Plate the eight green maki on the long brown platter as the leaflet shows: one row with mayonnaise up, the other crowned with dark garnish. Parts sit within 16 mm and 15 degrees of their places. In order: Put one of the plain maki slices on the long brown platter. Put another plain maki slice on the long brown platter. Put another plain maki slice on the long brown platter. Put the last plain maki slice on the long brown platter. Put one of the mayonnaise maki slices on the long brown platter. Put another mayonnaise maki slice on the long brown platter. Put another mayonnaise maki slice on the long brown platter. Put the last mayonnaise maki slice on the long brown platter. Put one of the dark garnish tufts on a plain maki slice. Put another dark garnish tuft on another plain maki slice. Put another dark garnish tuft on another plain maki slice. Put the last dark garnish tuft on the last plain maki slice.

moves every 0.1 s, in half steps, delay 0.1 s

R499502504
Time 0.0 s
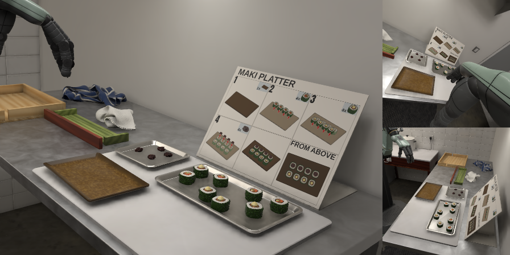C517 R423540466502600500595499532115t519487648i527625649m505626650r484626645e344554458

Rm500498500
Ri497500500m500477498r500488501
Ri495500500m501448482r500451492
Ri493500499m502437455r502431465
Rm502456451r503443438
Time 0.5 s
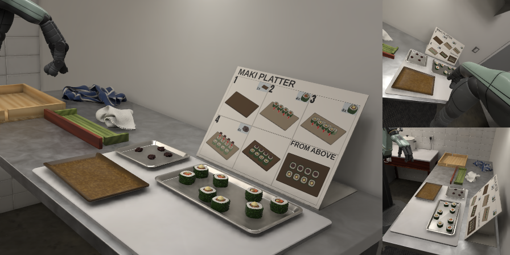C517 R423540466501600500595499532091t519487648i522623649m506570628r483574634e345554457

Rm502482466r504475447
Rm501496487
Rm500498492r500500492
Rm500500495
Rm500500496 B503500500
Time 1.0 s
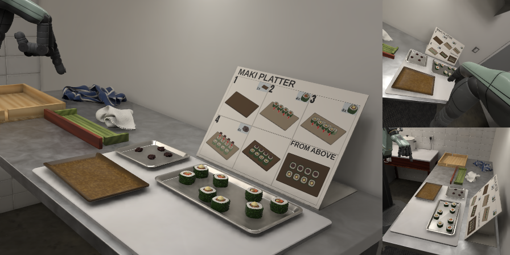C517 R423540466501600500595499532080t520487647i520621650m508552591r487549580e345554457

B512500500
B524500500
B534500501
B543500501
B551500501
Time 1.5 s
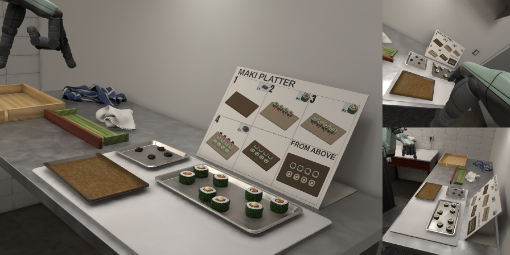C517 R431537476503600498594498533081t520487647i520621650m508553590r487549580e361553460

B555500499
B556500499
B554500499
B550500500
B544500500
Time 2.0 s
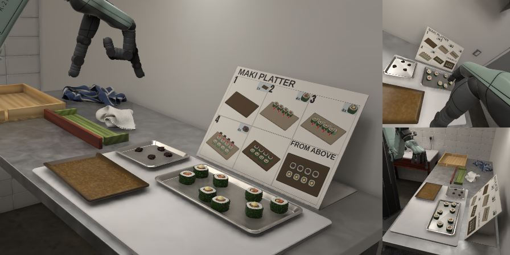C517 R464540481501600500595499532081t520487647i520621650m508553590r487549580e390552468

B536500500
B526500500
B515500500
hold
hold
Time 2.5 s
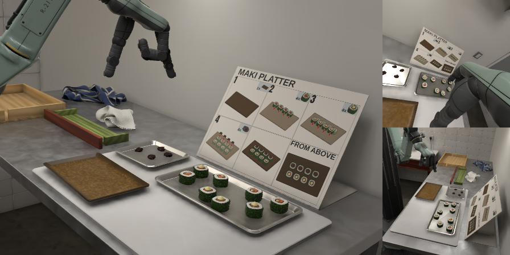C517 R477540484501600500595499532081t520487647i520621650m508553590r487549580e401552472

hold
R511504499500500500500
hold
hold
hold
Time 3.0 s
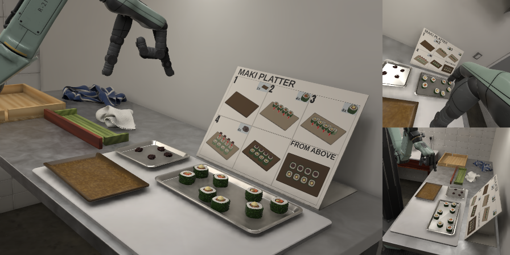C517 R476540485501600499595499532081t520487647i520621650m508553590r487549580e401552472

R500500503
hold
hold
R504510501500500500500
R503520503e482524490
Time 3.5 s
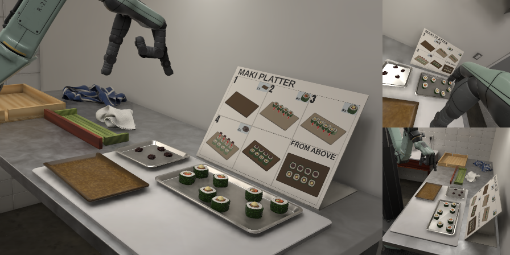C517 R476541485501600499595499533081t520487647i520621650m508553590r487549580e400553473

R503532503e488538490
R504544501e486548489
R508554499e479552488
R508552499e480550489
R506544499e485548490
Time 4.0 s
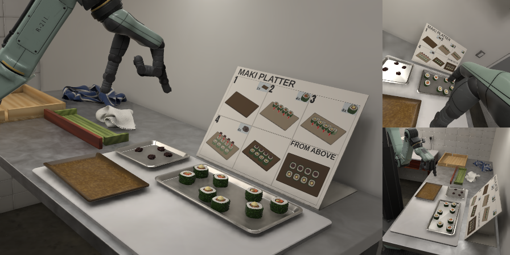C517 R476552485501600499595499533081t520487647i520621650m508553590r487549580e399564472

R504542501e486548489
R504544501e488548490
R504540501e492546491
R507526501e498538490
R507512501
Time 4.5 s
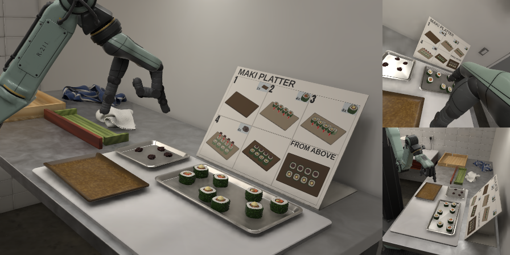C517 R475562485502600499595499532081t520487647i520621650m508553590r487549580e400575472

hold
hold
hold
hold
R524522512t500502500i500498500
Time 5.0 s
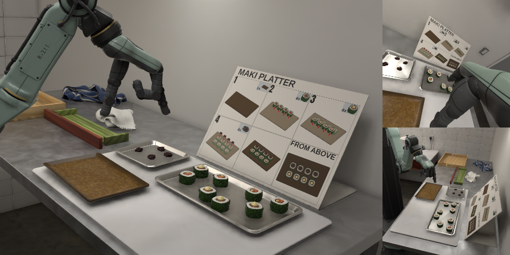C517 R475562485502600499595499533081t520487647i520621650m508553590r487549580e400575472

R541544526t500506501i500495500
R556562536t500508501i500493500
R565574543502500501500t500510501i500495499
R570580544t500510500
R572580544t500510500i500495499
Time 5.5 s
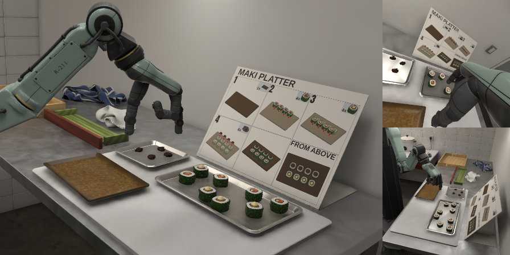C517 R489579495499600499595501533062t520500649i520609651m508553589r487549580e400575476

R570582544t500510500i500493500
R567580542501502498500t500511500i500491500
R558570537t500511500i500490500
R545554527t500502500i500498500
R527534514t500511499i500489499m500500497r500500497
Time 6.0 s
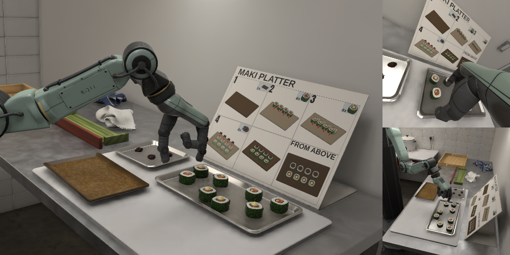C517 R504597504499600499595502532042t520514649i520598650m508553589r487549580e405572479

Rt500501500i500498500m500500501r499500500
R507504504501500498500m500500501r500500501
Rt500499500i500502500
R507508504i500497500
R511522509t500505500i500495500
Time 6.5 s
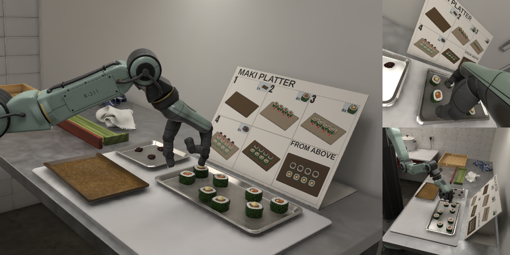C517 R505598505500600500595500532037t520518649i520594650m508553590r487549580e404572480

R513536516t500505500i500495500
R511542515i500495500
R511540509t500504500i500495500
R509530505501500498500t500503500i500494500
R506520502t500504500i500494500
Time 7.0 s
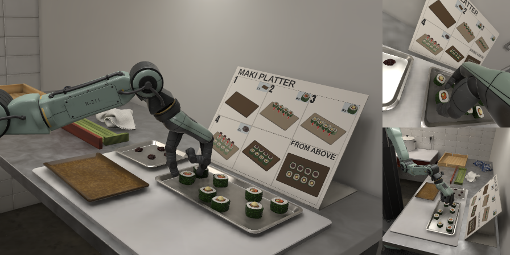C517 R506606508500600500595500532026t520524649i520586650m508552590r487549580e404572480

Rt500504500i500494500
Rt500504500i500494500
Rt499500500i500498500
Rt500503500i501495499m500500499r500500499
Rm500500496r500500496
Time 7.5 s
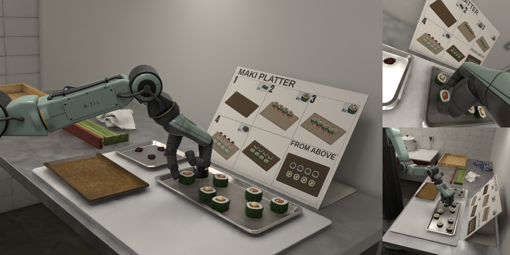C517 R506607508500600500595500532022t519526649i520581651m508553589r487549580e403573480

Rt500506499i500495499
Ri500495499m500500496r500500496
Rm500500497r500501497
Rt501504499m500500497
hold
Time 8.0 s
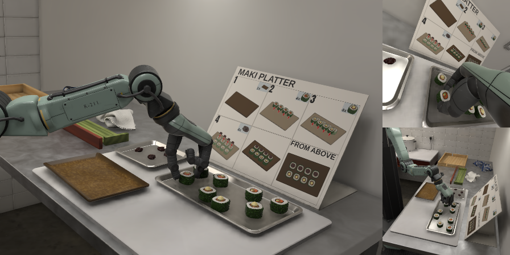C517 R506607508500600500595500532020t519527649i520580650m508553583r487550574e403573480

R509508502
R512510502
R512510502
hold
hold
R507486501
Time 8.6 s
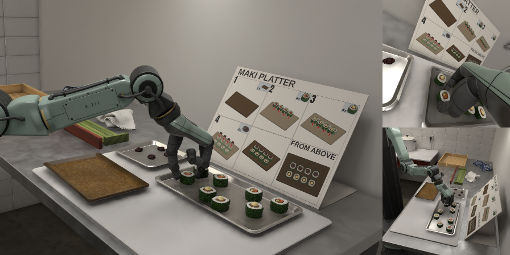C517 R506607508500600500595500532019t520527648i520579650m508553583r487550574e404572480

R503462500
R479450491500504500500
R448454481499510502500
R428472474499512502500
R418490471500512500500
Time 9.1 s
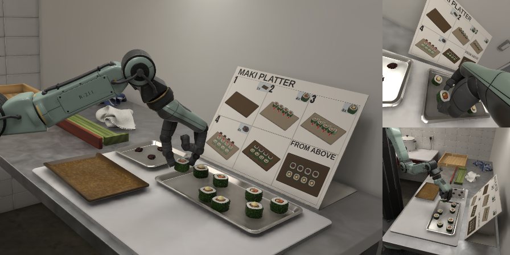C517 R498596505501600500596499528019t520528648i520579650m508553583r487550574e397576479

R413502470500512503500
R413506470500514503500
R416512470499514502500
R421516473497512503500
R440524479499510504500
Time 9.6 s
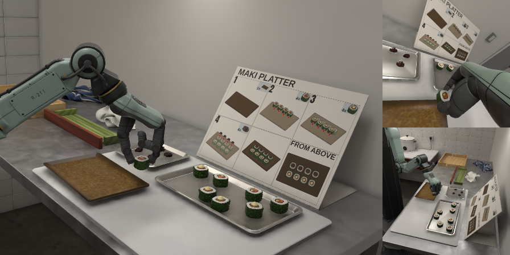C517 R473596497501600500599499516019t520528648i520579650m508553583r487550574e374583475

R462530487500508503500
R484524494
R498512499
hold
hold
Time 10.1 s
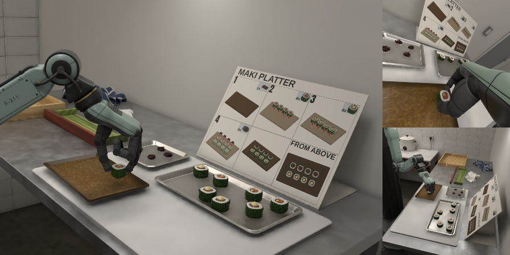C517 R465600494500600500599500511019t520528648i520579650m508553583r487550574e367584474

hold
hold
R503506500
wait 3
R502526501t500502500i500499500
R502544501t500499500i500499500
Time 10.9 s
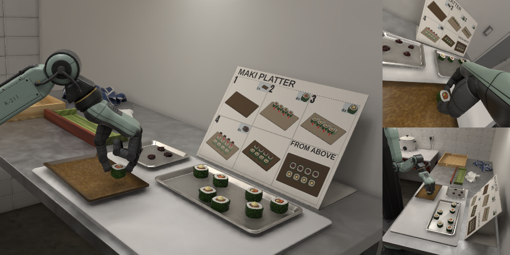C517 R465602494500600500599500511019t520528648i520579650m508553583r487550574e366584473

R504540501i500501500
R504522501t500499500
R504512501t500499500i500501500
Rt500499500i499502500
Rt500495500i499505500
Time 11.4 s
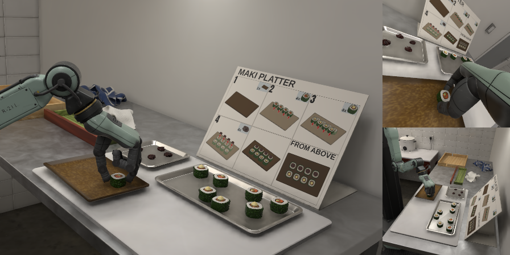C517 R465606494500600500599500511022t520525648i520580650m508553583r487550574e364585473

R504500501t500490500i499511500m500500503r500499503
R506482499t500490500i500513500m500499504r500499504
R516464500t500494500m500499504r500499504
R548460498500504500500t500499500m500500504r500500503
R582464495499506502500t500502500
